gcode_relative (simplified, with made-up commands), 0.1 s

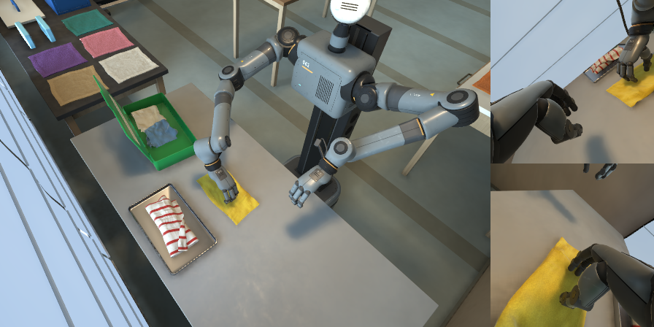R 628 47 29, 0 0 -100, -2 100 0, 45, tips 17 16 124, 26 77 124, 6 78 125, -15 78 121. L 499 296 183, 20 -1 -98, -98 2 -20, 26, tips 17 -26 123, 25 -68 124, 6 -68 124, -14 -68 121. Base. Camera 1020 594 1106, -40 -45 -80, -77 63 3

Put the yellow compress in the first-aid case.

T1 G91 G1 X-0.2 Y-0.1 Z-1.0 A0.0 B0.0 C0.0 S45.6
T2 G91 G1 X0.0 Y0.0 Z0.0 A0.0 B0.0 C0.0 S26.2
